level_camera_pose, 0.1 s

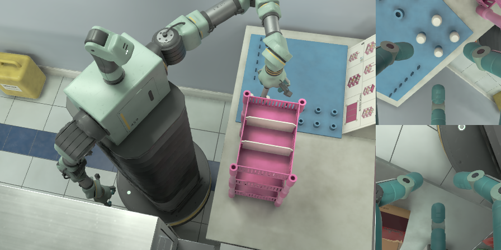R -573 1949 451, 2 100 7, 97 0 -23, 40, tips 0 -28 147, 24 14 147, -24 14 147. L 191 1311 694, 0 100 1, -50 1 -87, 63, tips 0 40 147, 34 -20 147, -34 -20 146. Base. Camera 2428, -8 92 39, 100 8 0
R357987363502600507597500477040t500500500i500500500m500500500 L548828423500600501450501413063t500500500i500500500m500500500 B500500500

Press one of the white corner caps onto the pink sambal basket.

L548847424500600500450500413063t500500499m500499500
